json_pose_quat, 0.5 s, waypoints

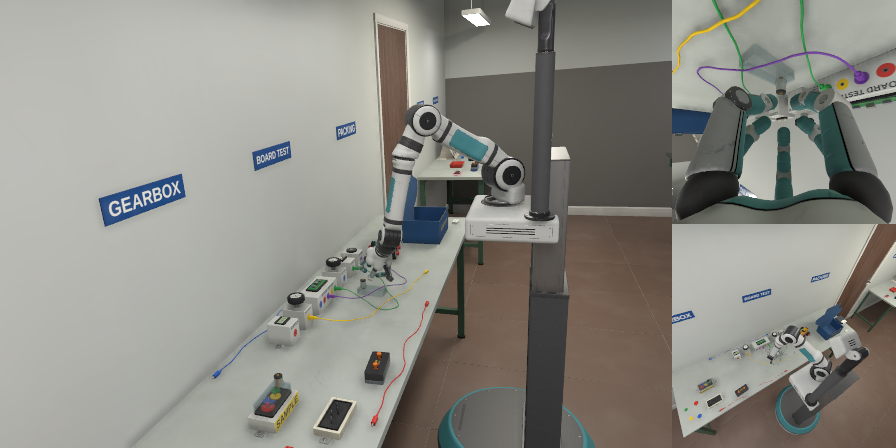R 533 98 136, 46 -49 -74, 83 -4 55, 36, tips 0 -26 146, 24 -8 146, 15 21 147, -15 21 146, -25 -8 147. Base. Camera -27 1761 843, 37 -89 -28, -93 -36 -8
{"arm": {"position": [0.533, 0.098, 0.136], "rotation": [0.362, 0.720, 0.591, 0.025], "gripper": 0.036, "thumb": [0.000, -0.026, 0.146], "index": [0.024, -0.008, 0.146], "middle": [0.015, 0.021, 0.147], "ring": [-0.015, 0.021, 0.146], "little": [-0.025, -0.008, 0.147]}, "base": [0.000, 0.000, 0.000]}

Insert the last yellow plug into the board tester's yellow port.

{"arm": {"position": [0.466, -0.039, 0.136], "rotation": [0.345, 0.858, 0.372, -0.076], "thumb": [0.000, -0.026, 0.147], "index": [0.025, -0.008, 0.146], "little": [-0.024, -0.008, 0.147]}}
